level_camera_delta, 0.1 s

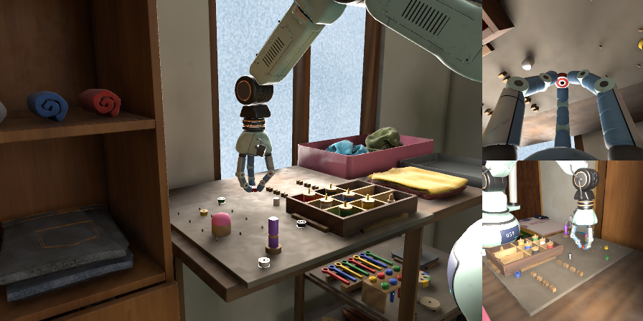R 28 298 986, -2 100 1, -94 -2 35, 15, tips 0 -16 146, 13 8 147, -13 8 146. Base. Camera 366, 0 23 97, 100 2 0

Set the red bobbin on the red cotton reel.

R545478480500505499486t500509496i490494495m511493494
